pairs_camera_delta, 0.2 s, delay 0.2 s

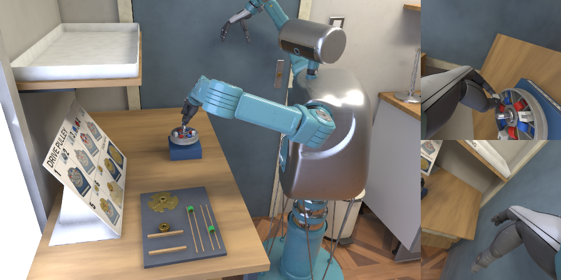R 117 -464 1488, -2 88 48, -98 -12 18, 96, tips 15 -12 123, 21 106 124, 4 106 125. L -106 -74 1312, -40 82 40, 20 51 -84, 2, tips 16 -35 124, 16 -60 125, 7 -44 65. Base. Camera 694, 2 -88 -48

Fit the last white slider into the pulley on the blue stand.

R: position x=+0 y=+0 z=+0 | L: position x=+0 y=+0 z=+0 grip=+4 thumb thumb_x=+0 thumb_y=+3 thumb_z=+0 index index_x=+0 index_y=-3 index_z=+0 middle middle_x=+0 middle_y=+0 middle_z=+0 | base forward=+0 left=+0 turn_left=+0.0
